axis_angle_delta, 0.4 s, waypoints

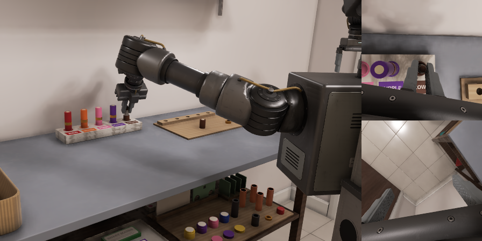R 571 -312 263, 0 0 -100, 0 100 0, 110. L 654 570 74, 48 16 -86, 31 -95 -1, 15. Base. Camera -761 623 460, 94 -18 -29, -17 -98 5

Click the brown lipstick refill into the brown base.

right position: 0.1 0.0 0.0
left position: 0.1 0.0 -1.5; rotation: -0.36 0.93 -0.07 0.3; gripper: 0.0
